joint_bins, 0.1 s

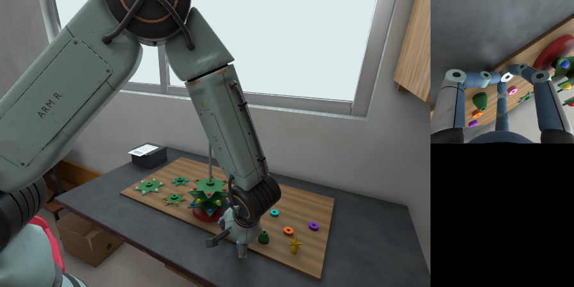R joints 39 32 122 68 39 -144, 390 -176 22, 37 35 -86, 63 59 51, 20, tips 0 -12 132, 19 10 148, -18 10 147. Torso joints 278. Base. Camera -35 -435 482, 73 58 -36, 62 -78 0

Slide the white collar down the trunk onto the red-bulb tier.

128 128 128 128 128 128 11 128 128 128 128 128 128 128 128 128 128 128 128 128
